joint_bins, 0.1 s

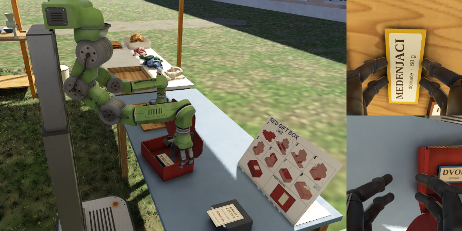R joints 30 -29 70 63 47 -131 -83, 395 -380 125, 0 0 -100, -17 99 0, 36, tips 18 -26 146, 18 26 147, -18 26 147, -18 -26 146. L joints 7 -4 39 56 36 -111 -52, 500 245 22, 0 0 -100, -15 99 0, 53, tips 18 34 146, 18 -34 146, -18 -34 146, -18 34 146. Torso joints 784. Base. Camera 2 -1298 848, 32 84 -45, 94 -34 3

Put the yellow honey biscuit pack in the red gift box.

128 128 128 128 128 128 128 74 128 128 128 128 128 128 128 128 128 128 128 128 128 121 140 133 136 113 136 76 128 128 128 128 128 128 128 128 128 128 128 128 128 128 128 128
